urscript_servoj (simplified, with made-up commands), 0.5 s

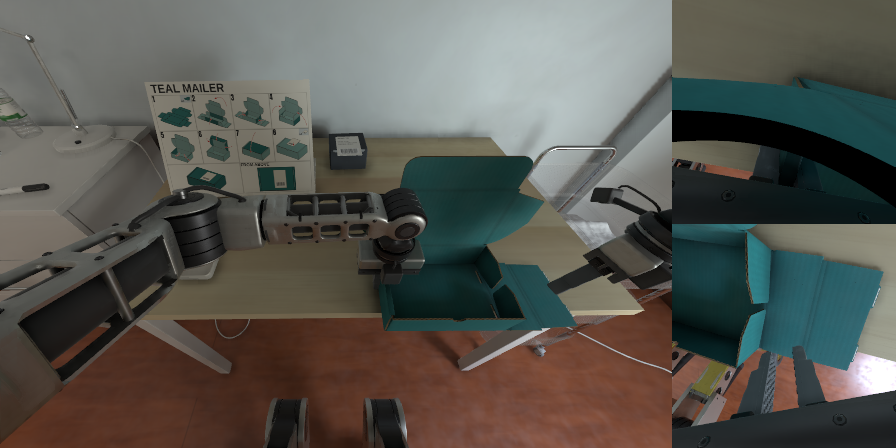R joints 52 96 -67 113 106 -70 -10, 315 -390 841, 1 30 -95, 39 -88 -28, 19. L joints 67 -3 -90 83 66 -89 86, 364 -95 756, 1 0 -100, 0 -100 0, 9. Torso joints 344. Base. Head 0 48. Camera 118 1 1215, 67 0 -74, 0 -100 0
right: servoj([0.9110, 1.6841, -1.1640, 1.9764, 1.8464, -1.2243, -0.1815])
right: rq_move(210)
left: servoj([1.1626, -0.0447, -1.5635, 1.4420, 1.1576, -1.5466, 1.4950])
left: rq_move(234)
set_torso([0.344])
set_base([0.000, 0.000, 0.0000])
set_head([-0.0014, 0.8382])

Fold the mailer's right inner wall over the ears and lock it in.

right: servoj([0.8631, 1.7684, -1.3507, 1.6941, 2.2460, -1.0912, -0.4075])
left: servoj([1.1488, -0.0471, -1.5733, 1.4239, 1.1514, -1.5295, 1.4868])
left: rq_move(240)
set_base([0.000, 0.000, -0.0002])
